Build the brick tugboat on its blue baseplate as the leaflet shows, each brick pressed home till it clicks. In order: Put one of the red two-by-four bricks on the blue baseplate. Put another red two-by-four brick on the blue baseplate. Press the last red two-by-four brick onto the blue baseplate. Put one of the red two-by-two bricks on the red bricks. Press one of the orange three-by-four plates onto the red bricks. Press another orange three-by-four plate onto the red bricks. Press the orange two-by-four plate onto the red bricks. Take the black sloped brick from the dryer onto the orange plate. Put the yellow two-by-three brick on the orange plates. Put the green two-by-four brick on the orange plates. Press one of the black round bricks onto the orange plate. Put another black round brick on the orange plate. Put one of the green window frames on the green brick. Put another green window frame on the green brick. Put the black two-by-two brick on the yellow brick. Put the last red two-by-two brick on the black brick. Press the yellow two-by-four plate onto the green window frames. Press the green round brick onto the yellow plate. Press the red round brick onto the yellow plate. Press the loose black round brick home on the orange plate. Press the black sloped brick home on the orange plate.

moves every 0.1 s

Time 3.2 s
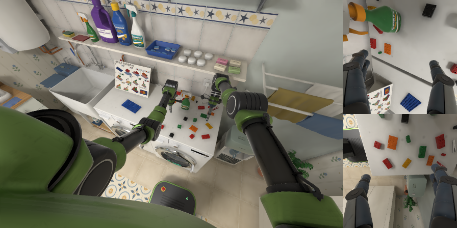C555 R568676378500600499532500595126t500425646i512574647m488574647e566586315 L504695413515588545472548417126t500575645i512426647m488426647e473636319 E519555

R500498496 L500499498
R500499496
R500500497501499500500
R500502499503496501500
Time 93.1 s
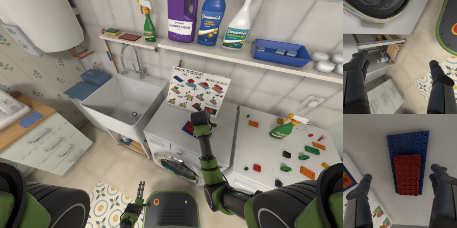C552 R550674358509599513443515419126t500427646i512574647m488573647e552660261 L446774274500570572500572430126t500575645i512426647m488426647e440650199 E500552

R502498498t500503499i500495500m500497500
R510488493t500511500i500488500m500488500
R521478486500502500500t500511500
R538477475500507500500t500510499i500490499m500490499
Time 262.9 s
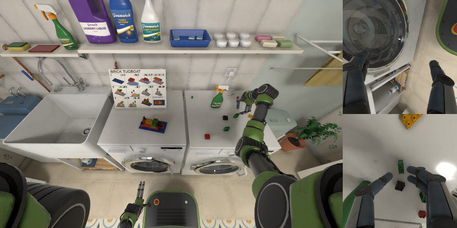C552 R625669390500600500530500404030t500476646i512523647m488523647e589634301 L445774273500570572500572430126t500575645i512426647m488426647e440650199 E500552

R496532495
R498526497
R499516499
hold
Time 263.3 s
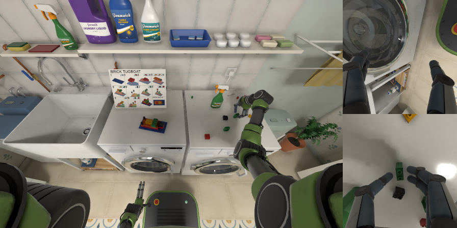C552 R625678389500600500530500404030t500476646i512523647m488523647e588636299 L445774273500570572500572430126t500575645i512426647m488426647e440650199 E500552

hold
hold
Rt500505500i500495500m500495500
Rt500506500
Rt500506500i500494500m500494500
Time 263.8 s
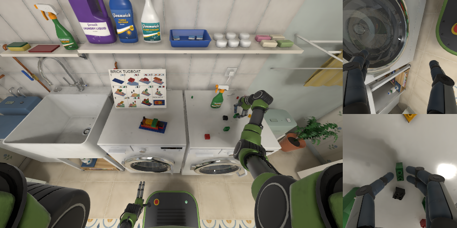C552 R625678389500600500530500404024t500479646i512520647m488520647e588636298 L445774273500570572500572430126t500575645i512426647m488426647e440650199 E500552

Rt500506500i500494500m500494500
Rt500506500i500494500m500494500
Rt500506500i500494500m500494500
Rt500501500i500497500m500494500
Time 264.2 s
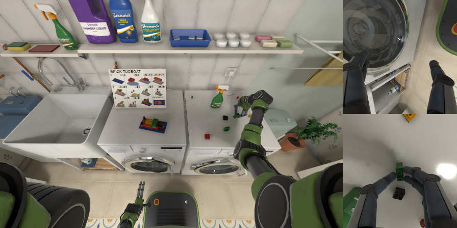C552 R625678389500600500530500404013t500485646i512515647m488515647e588636298 L445774273500570572500572430126t500575645i512426647m488426647e440650199 E500552

Rt500511495i500492496m500492496
Rt500521489i500484493m500484493
Rt500529483i500478489m500479489
Rt500527485
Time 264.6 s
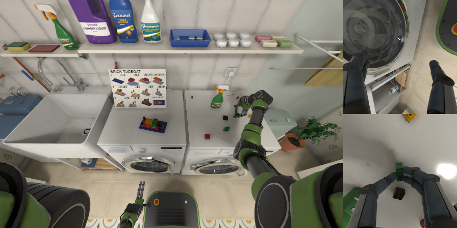C552 R625678389500600500530500404009t500487645i512514647m488514647e588636298 L445774273500570572500572430126t500575645i512426647m488426647e440650199 E500552

R499495499m500478489
R499491499t500525486i500477489
R499485499
R499480499
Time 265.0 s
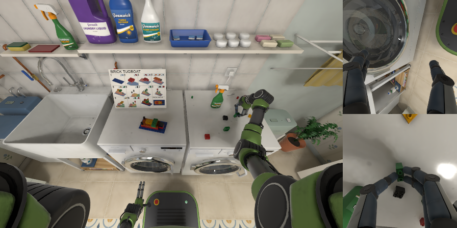C552 R625676389500600500530500404009t500488644i512514647m488514647e588636299 L445774273500570572500572430126t500575645i512426647m488426647e440650199 E500552

R499474499
R500472499
R500478499
hold
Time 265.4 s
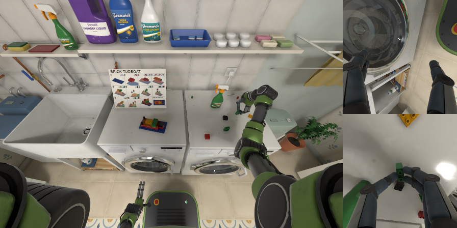C552 R625668389500600500530500404009t500488644i512514647m488514647e589635300 L445774273500570572500572430126t500575645i512426647m488426647e440650199 E500552

hold
hold
R499499499
R496498498
R481495497500498500500
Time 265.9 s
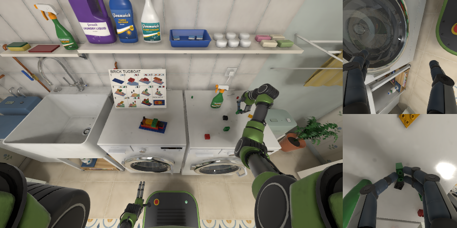C552 R625667389500600500529500404009t500488644i512514647m488514647e589634300 L445774273500570572500572430126t500575645i512426647m488426647e440650199 E500552

R463492496500494500500
R448491495500481499500
R441492495499467499500
R442493495499456500500
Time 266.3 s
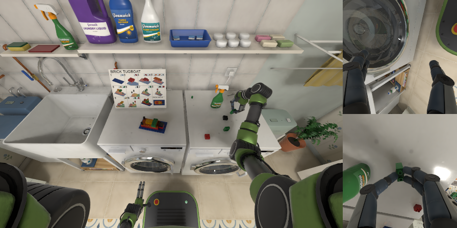C552 R613665388501600500541500409009t500488644i512514647m488514647e583638299 L445774273500570572500572430126t500575645i512426647m488426647e440650199 E500552

R445494495499451500500
R448495495501450500500
R449495494505451499500
R449495493514454498500
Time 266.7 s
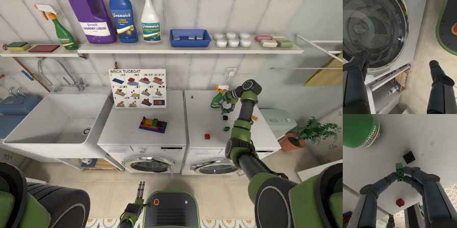C552 R594663387502600501583499444009t500488644i512514647m488514647e578638301 L445774273500570572500572430126t500575645i512426647m488426647e440650199 E500552

R448495492523458496500
R448496491529461494500
R449496491531463490500t500524487m500477489
R452497492530464486500
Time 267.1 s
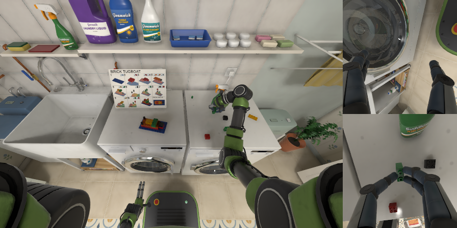C552 R575662385502595532600499496009t500488644i512514647m488514647e570647292 L446774273500570572500572430126t500575645i512426647m488426647e440650199 E500552

R456497493528465482500
R461498494526466478500
R465498494524466474500
R469498495522466472500
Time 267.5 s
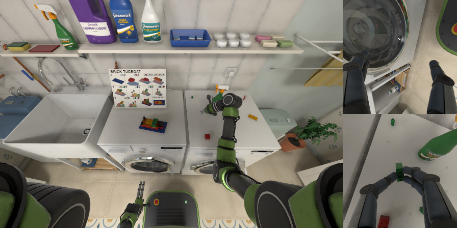C552 R563661384503581559593476528009t500488644i512514647m488514647e562654280 L446774273500570572500572430126t500575645i512426647m488426647e440650199 E500552

R473498495520466470500
R476498496518467468500
R477499496515467466500
R478499496513467465500
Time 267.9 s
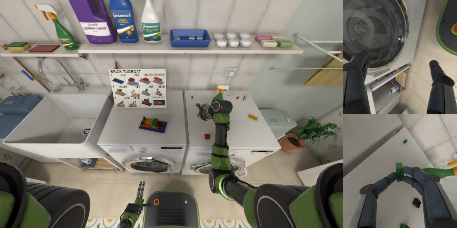C552 R552660383502562579555434551009t500488644i512514647m488514647e557657273 L446774274500570572500572430126t500575645i512426647m488426647e440650199 E500552

R480499497510467464500
R481498497508467463500
R481498497505468463500
R481498497503468462500
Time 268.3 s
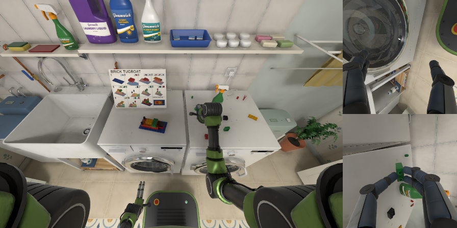C552 R546660382494554584501416554009t500488644i512514647m488514647e554657270 L446774274500570572500572430126t500575645i512426647m488426647e440650199 E500552

R481498497501468462500
R481497498498467462500
R480496498495467463500
R478496499493467463500
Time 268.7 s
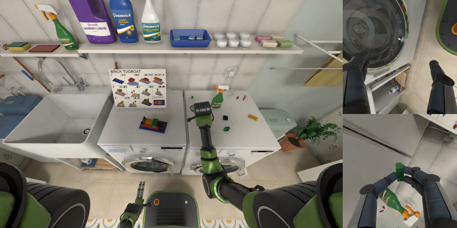C552 R539659382487559580446428544009t500488644i512514647m488514647e550657272 L446774274500570572500572430126t500575645i512426647m488426647e440650199 E500552

R477496498491467464500
R474496498488467465500
R472496498485467466500
R468495498483467468500
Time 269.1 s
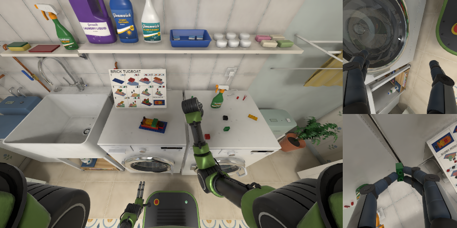C552 R530658381486574566409464522009t500488644i512514647m488514647e545654278 L446774274500570572500572430126t500575645i512426647m488426647e440650199 E500552

R464495498481466470500
R460494498479464474500
R456494498476463478500
R452494498474462483500t500524488i500477488m500477488
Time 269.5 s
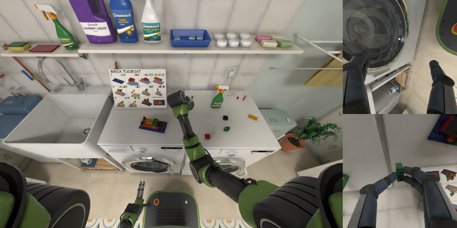C552 R517657380491591540401496486009t500488644i512514647m488514647e536648287 L446774273500570572500572430126t500575645i512426647m488426647e440650199 E500552

R450494498473461487500
R448494497472460491500
R447494497473459493500
R448494496481456495500
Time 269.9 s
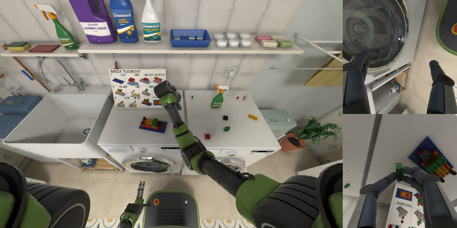C552 R500656379494600504418497443009t500487645i512513646m488513646e526637298 L446774273500570572500572430126t500575645i512426647m488426647e440650199 E500552

R448495496490453498500
R447498494497452500500
R447502494500454501500
R454512495501465501500
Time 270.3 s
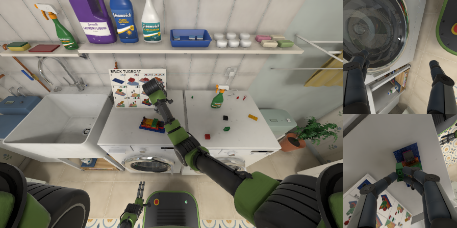C552 R484655377498600492453492412009t500487645i512513646m488513646e519633299 L446774273500570572500572430126t500575645i512426647m488426647e440650199 E500552

R465520496501479502500
R479518497501491502500
hold
hold
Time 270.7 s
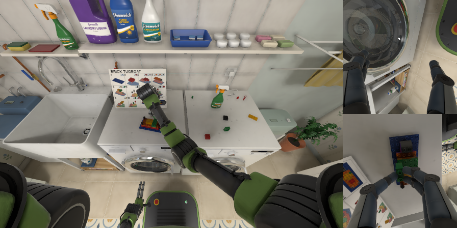C552 R472661376499600492478492403009t500487645i512513646m488513646e517633298 L446774273500570572500572430126t500575645i512426647m488426647e441650199 E500552

R501500499
hold
R501501499500500500500
R502507496
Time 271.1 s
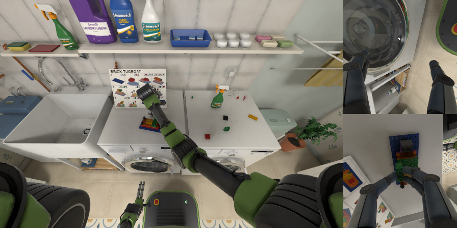C552 R472661377498600493478493403009t500487645i512513646m488513646e517633298 L446774273500570572500572430126t500575645i512426647m488426647e440650199 E500552

R503512494501499500500
R503511494502499500500
hold
hold
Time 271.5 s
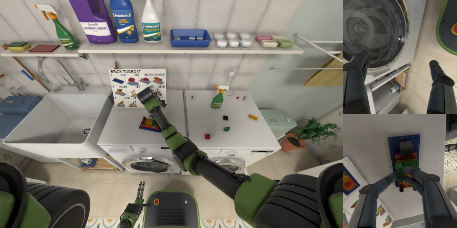C552 R473664375498600494478494403009t500487645i512513646m488513646e518636295 L446774273500570572500572430126t500575645i512426647m488426647e440650199 E500552

R501500499
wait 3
R502499499
R503499499
hold
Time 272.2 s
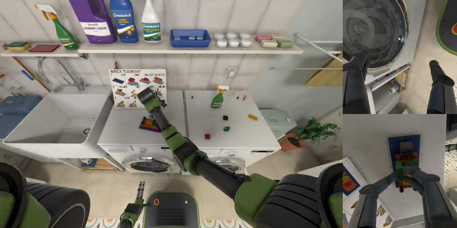C552 R473665375498600494478494403009t500487645i512513646m488513646e518636295 L446774273500570572500572430126t500575645i512426647m488426647e440650199 E500552

hold
hold
R500500499
R499499498
hold
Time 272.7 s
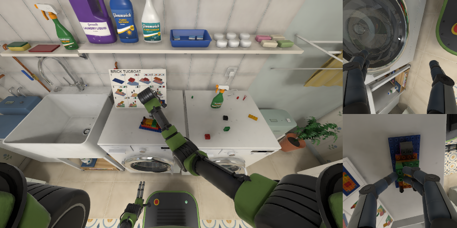C552 R473665375498600494478494403009t500487645i512513646m488513646e518636295 L446774273500570572500572430126t500575645i512426647m488426647e440650199 E500552

hold
hold
R501501499500501500500
R501502499
R501504499
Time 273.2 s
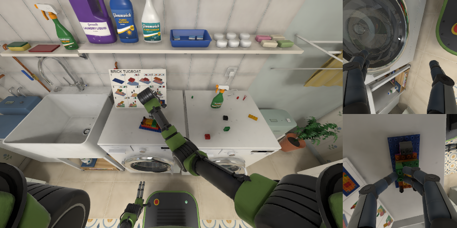C552 R473665375499600494478494403009t500487645i512513646m488513646e518636295 L446774273500570572500572430126t500575645i512426647m488426647e440650199 E500552

R501505499
R501507499
R501509499
R500510499
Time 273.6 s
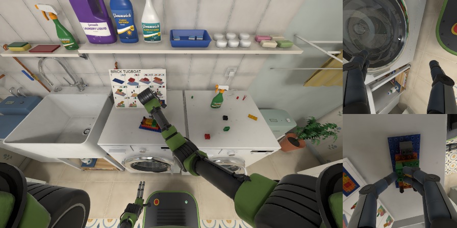C552 R473665376498600495478495403009t500487645i512513646m488513646e518636296 L446774274500569572500572431126t500575645i512426647m488426647e440650199 E500552

R500512499
hold
Rt500526485i500479491m500479491
R501505500
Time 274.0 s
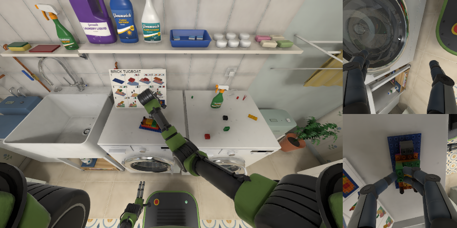C552 R472667376498600495478494403009t500487644i512513645m488513646e518636295 L446774274500569572500572431126t500575645i512426647m488426647e440650199 E500552

R501500499
R501499499
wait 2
Rt500520490i500483493m500483493
Rt500507497i500494498m500494498
Rt500499500i500501500m500501500
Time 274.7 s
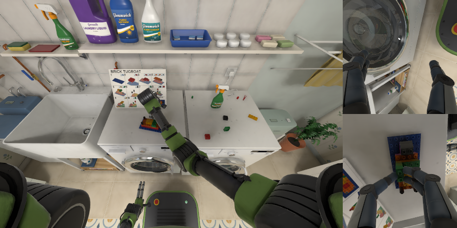C552 R473666375499600494478494403011t500486645i512514646m488514646e518636295 L446774273500570572500572430126t500575645i512426647m488426647e440650199 E500552

Rt500498500i500502500m500502500
Rt500497500i500503500m500503500
Rt500497500i500504500m500504500
Rt500492500i500507500m500507500
hold
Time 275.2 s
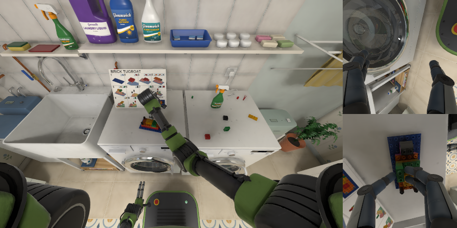C552 R473667375499600494478494403020t500482645i512519646m488519646e518636295 L446774273500570572500572430126t500575645i512426647m488426647e440650199 E500552

hold
Rt500498500
Rt500499500
Rt500499501
R501498499
R501495499
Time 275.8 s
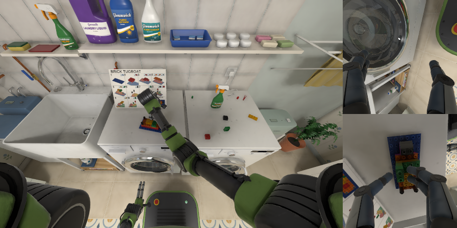C552 R473666375499600494478494403030t500476645i512523646m488523646e518636295 L446774273500570572500572430126t500575645i512426647m488426647e440650199 E500552

R503490499500501500500
R512481498500502500500
R525473496500505500500
R537476495501518500500
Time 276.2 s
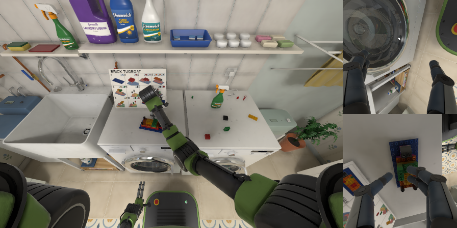C552 R476661375498600494475494403030t500476646i512523646m488523646e519636295 L446774273500570572500572430126t500575645i512426647m488426647e441650199 E500552

R544485494501533500500
R546495494501545500500
R545500494503548501500
R544502493511546504500
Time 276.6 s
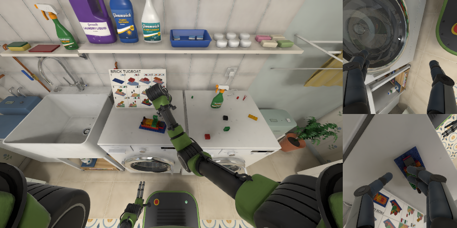C552 R492658373495600499432496427030t500476646i512523646m488523646e523638295 L446774273500570572500572430126t500575645i512426647m488426647e440650199 E500552

R544502492521542506500
R545503490527540508500
R545503490529538511500
R543503491527537516500
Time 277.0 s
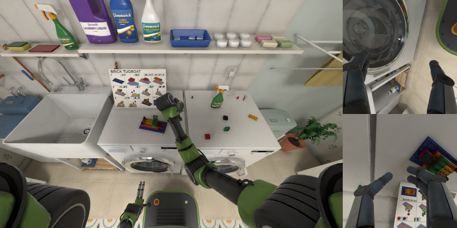C552 R505659371491596528408503461030t500476646i512523646m488523646e532648284 L446774273500570572500572430126t500575645i512426647m488426647e440650199 E500552

R540503492526536520500
R536503493523535525500
R532503494521534529500
R528502494517533533500
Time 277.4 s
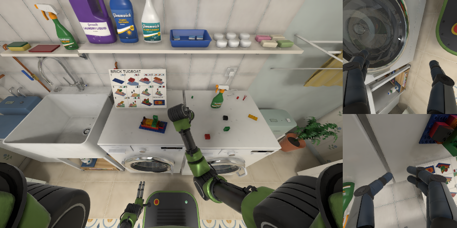C552 R518660370484578561403477504030t500476646i512523646m488523646e542656271 L446774274500570572500572430126t500575645i512426647m488426647e440650199 E500552

R525502495514532535500
R522502495511531537500
R520502496508531538500
R518502496505530539500
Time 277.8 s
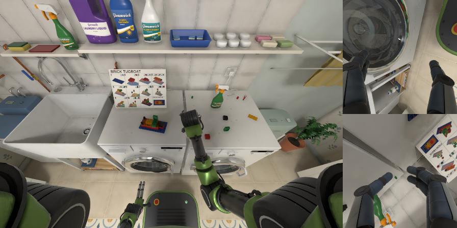C552 R525660369480560577429437531030t500476646i512523646m488523646e549659263 L446774274500570572500572430126t500575645i512426647m488426647e440650199 E500552

R516501497502530539500
R515501497499530539500
R514501498497530539500
R513500498494530539500
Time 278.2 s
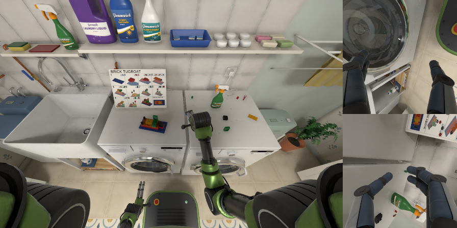C552 R530660368483552584478415549030t500476646i512523646m488523646e552660258 L446774274500570572500572430126t500575645i512426647m488426647e440650199 E500552

R513500498492530539500
R513500498490529538500
R514500498488529538500
R514500498485529537500
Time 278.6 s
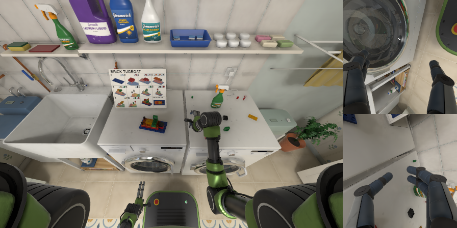C552 R535661368488556582534425556030t500476646i512523646m488523646e554660258 L446774274500570572500572430126t500575645i512426647m488426647e440650199 E500552

R515499498482529536500
R516499498480529535500
R518499499478529533500
R520500499476530531500
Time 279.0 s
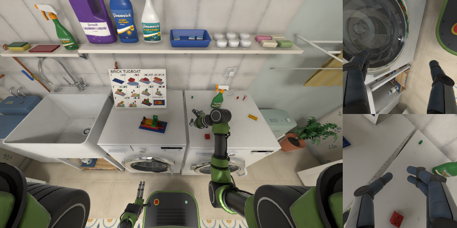C552 R541661367489570571577461550030t500476646i512523646m488523646e557660262 L446774274500570572500572430126t500575645i512426647m488426647e440650199 E500552

R523500499474530529500
R526499498472532526500
R529500498470533522500
R533500497469535517500
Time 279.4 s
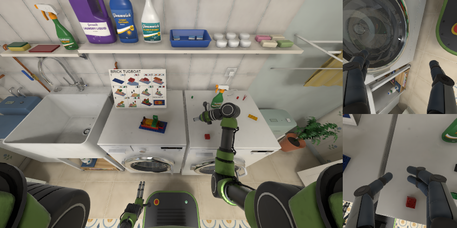C552 R549661366488587549597500522030t500476646i512523646m488523646e560658269 L446774274500570572500572430126t500575645i512426647m488426647e440650199 E500552

R536500497469536512500
R538500497470538507500
R539501497471540504500
R539501497473541500500
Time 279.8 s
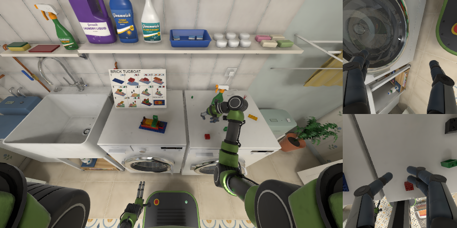C552 R561662365494597523598510482030t500476646i512523646m488523646e564654278 L446774273500570572500572430126t500575645i512426647m488426647e440650199 E500552

R539501497475542498500
R538500496482545499500
R537501495490547500500
R538501494497549500500
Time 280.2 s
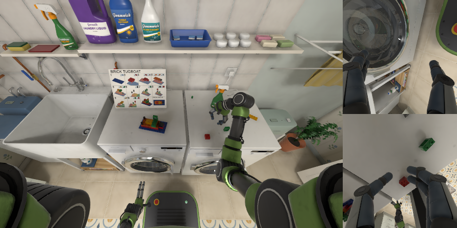C552 R576663363500600499570500429030t500476646i512523646m488523646e567652282 L446774273500570572500572430126t500575645i512426647m488426647e440650199 E500552

R539501494500549499500
R542502494501550499500
R543504494501547499500
R542510494501536499500
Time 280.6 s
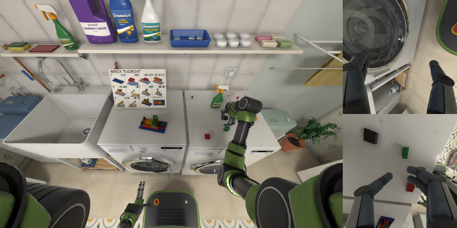C552 R590664362499600499520500402030t500476646i512523646m488523646e568654277 L446774274500570572500572430126t500575645i512426647m488426647e440650199 E500552

R537514495501522499500
R525512496
R513507497500503499500
hold
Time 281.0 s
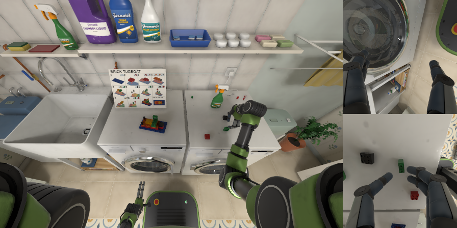C552 R598668361500600500507500400030t500476646i512523646m488523646e570655275 L445774274500570572500572430126t500575645i512426647m488426647e440650199 E500552

hold
hold
hold
hold
R498499500
